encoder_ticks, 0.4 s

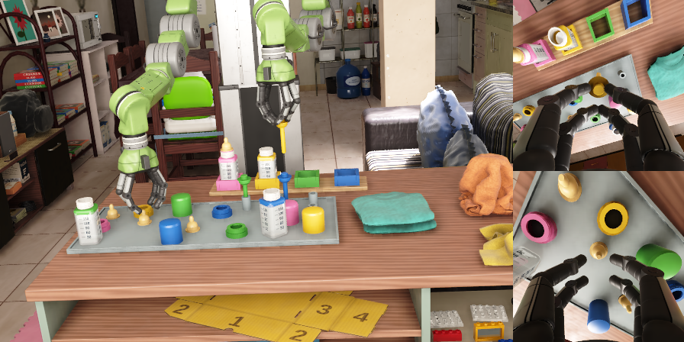R joints 9 29 28 28 148 103 12, 621 -279 62, 0 0 -100, -60 80 0, 33, tips 19 -24 146, 18 24 147, -18 24 147, -18 -24 147. L joints -17 -6 81 38 57 -144 -43, 517 66 232, 2 0 -100, 46 89 1, 18, tips 18 16 147, 18 -19 147, -18 -6 146, -18 6 146. Torso joints 776. Base. Camera 2100 88 594, -95 -5 -30, -3 100 -8
2145,2383,2365,2368,3730,3221,2190,33,19,-24,146,18,24,147,-18,24,147,-18,-24,147,1855,1974,2964,2480,2696,406,1557,18,18,16,147,18,-19,147,-18,-6,146,-18,6,146,776,0,0,2048

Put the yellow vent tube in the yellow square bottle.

2145,2381,2384,2348,3733,3215,2193,33,19,-25,146,18,25,147,-18,24,147,-18,-24,147,1736,1727,3074,2637,2755,337,1733,4,18,6,143,18,-4,141,-18,6,140,-18,-6,140,774,0,0,2048
